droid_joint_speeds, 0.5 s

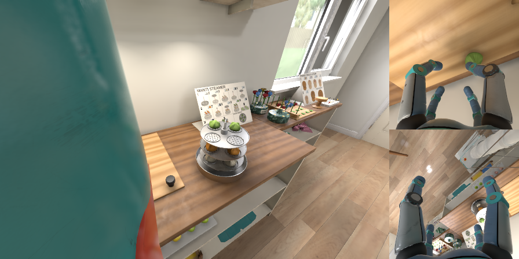R joints 92 33 -49 93 98 -115 -8, 412 -73 550, 0 0 -100, 0 100 0, 126, tips 0 -73 123, 72 0 123, 0 72 123, -72 0 123. L joints -39 43 36 72 -122 65 144, 11 753 95, 6 14 -99, -96 -26 -9, 60, tips 0 37 123, 37 0 123, 0 -37 123, -37 0 123. Torso joints 655. Base. Head 60 32. Camera 120 78 471, 42 74 -53, 87 -50 0

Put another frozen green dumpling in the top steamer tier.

[0.00, 0.00, 0.00, 0.00, 0.00, 0.00, 0.00, 0.00, 0.000, 0.000, 0.000, 0.000, 0.000, 0.000, 0.000, 0.000, 0.000, 0.000, 0.000, 0.000, 0.03, -0.01, 0.09, -0.40, 0.13, -0.16, -0.22, 0.53, 0.000, 0.000, 0.000, 0.000, 0.000, 0.000, 0.000, 0.000, 0.000, 0.000, 0.000, 0.000, 0.000, 0.000, 0.000, 0.000, 0.00, 0.00]
